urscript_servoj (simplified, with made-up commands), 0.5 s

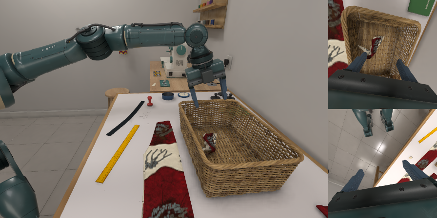R joints 151 7 -110 77 -30 98 -117, 352 8 379, 0 0 -100, 0 100 0, 110. L joints -57 127 32 31 122 -74 -79, 517 685 179, 23 22 -95, 71 63 31, 84. Torso joints 246. Camera 732 199 400, -58 67 -45, 76 66 0
right: servoj([2.6321, 0.1259, -1.9194, 1.3371, -0.5238, 1.7082, -2.0504])
right: rq_move(0)
left: servoj([-0.9872, 2.2160, 0.5534, 0.5422, 2.1247, -1.2944, -1.3854])
left: rq_move(60)
set_torso([0.246])

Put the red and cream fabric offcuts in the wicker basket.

right: servoj([2.6328, 0.1253, -1.9189, 1.3346, -0.5235, 1.7100, -2.0508])
left: servoj([-0.5728, 2.2343, 0.3826, 0.7701, 2.0527, -1.4632, -1.2771])
left: rq_move(0)
